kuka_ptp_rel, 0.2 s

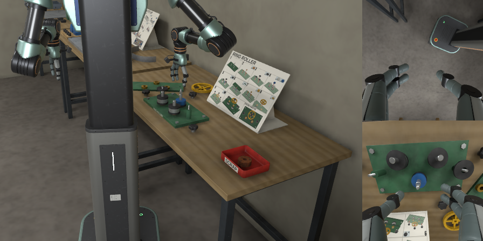R joints -37 42 132 32 -87 5, 242 -329 1013, 1 -1 -100, 93 37 0, 74, tips 0 -46 145, 12 45 147, -12 45 147. L joints -23 16 133 15 -109 30, 283 271 1041, 0 0 -100, -95 -33 0, 55, tips 0 37 145, 12 -35 147, -12 -36 147. Torso joints 945. Base. Camera -1536 -80 1687, 88 -13 -45, -13 -99 3

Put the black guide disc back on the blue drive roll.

R: PTP_REL {A1 6.56, A2 -11.24, A3 -2.47, A4 -6.36, A5 -7.42, A6 -7.59}
R: GRIP(74.4)
L: GRIP(56.3)
